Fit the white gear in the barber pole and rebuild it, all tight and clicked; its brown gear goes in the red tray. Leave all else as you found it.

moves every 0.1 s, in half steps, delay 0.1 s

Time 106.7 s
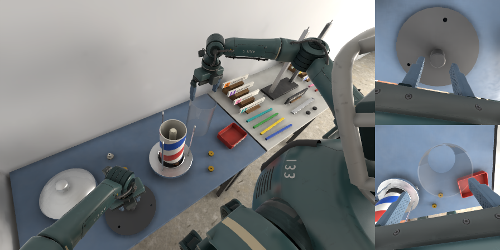C550 R532628392500600500582500557110e606565384 L473678296500600500582500557048e455584234

R454468418
R452476417
R452482417
R451486415
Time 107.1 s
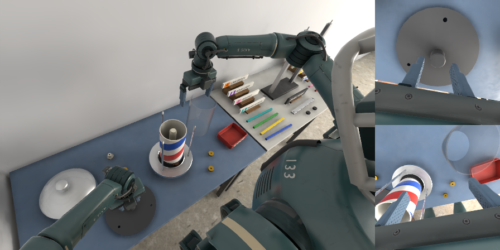C550 R521622374500600500582500557110e596561379 L473678296500600500582500557048e455584234

R451488415
R450488417
R452490417
R455494424
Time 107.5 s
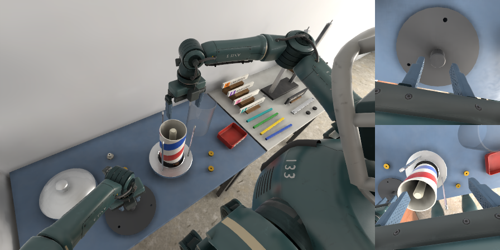C550 R510620355500600500582500557110e583560372 L473678296500600500582500557048e455584234

R466502442e460496468
R477506462e474496477
R490506482
hold
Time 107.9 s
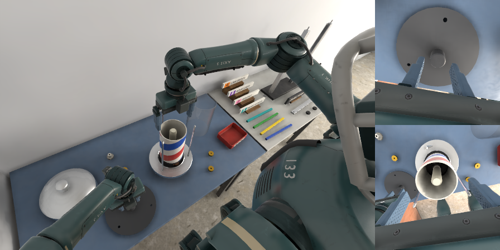C550 R505620346500600500582500557110e577559367 L473678296500600500582500557048e455584234

hold
R500500500
R500506500
R500526500
R502548501
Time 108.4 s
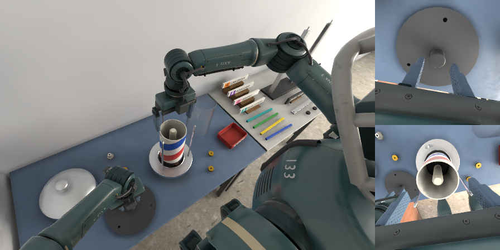C550 R505622346500600500582500557110e577561367 L473678296500600500582500557048e455584234

R502558501
R500558500
R500544500
R500526500
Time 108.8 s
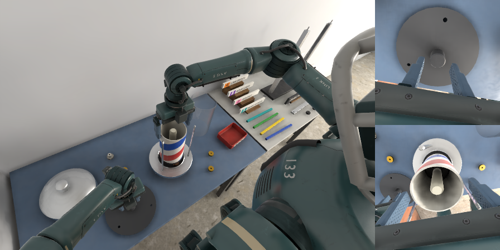C550 R505634346500600500582500557110e576566368 L473678296500600500582500557048e455584234

R500512500
hold
hold
R500500500500500500483
hold
